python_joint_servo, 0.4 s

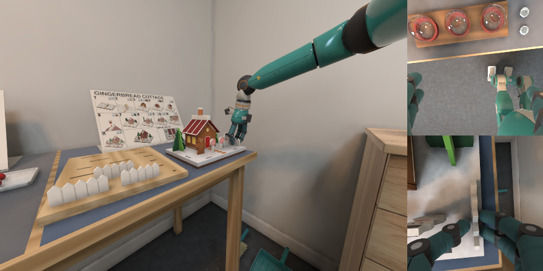R joints 104 95 -88 86 -84 61 -84, 577 -500 40, 25 -5 -97, 15 -98 9, 11, tips 0 -15 145, 12 13 146, -12 13 147. L joints 128 104 -59 120 -55 113 -35, 355 323 296, 0 0 -100, 0 -100 0, 126, tips 0 75 145, 12 -74 147, -12 -74 147. Torso joints 353. Base. Head -34 10. Camera 168 -52 171, 81 -55 -18, -56 -83 0
right.servo_j([1.816, 1.659, -1.543, 1.499, -1.467, 1.057, -1.459])
right.gripper.move(0.011)
right.move_thumb(0.000, -0.015, 0.145)
right.move_index(0.012, 0.013, 0.146)
right.move_middle(-0.012, 0.013, 0.147)
left.servo_j([2.241, 1.813, -1.027, 2.096, -0.960, 1.965, -0.617])
left.gripper.move(0.126)
left.move_thumb(0.000, 0.075, 0.145)
left.move_index(0.012, -0.074, 0.147)
left.move_middle(-0.012, -0.074, 0.147)
torso.move(0.353)
base.move(0.000, 0.000, 0.000)
head.move(-0.598, 0.177)

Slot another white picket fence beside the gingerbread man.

right.servo_j([1.822, 1.663, -1.539, 1.501, -1.466, 1.065, -1.460])
right.gripper.move(0.017)
right.move_thumb(0.000, -0.017, 0.145)
right.move_index(0.012, 0.017, 0.146)
right.move_middle(-0.012, 0.017, 0.147)
head.move(-0.600, 0.179)
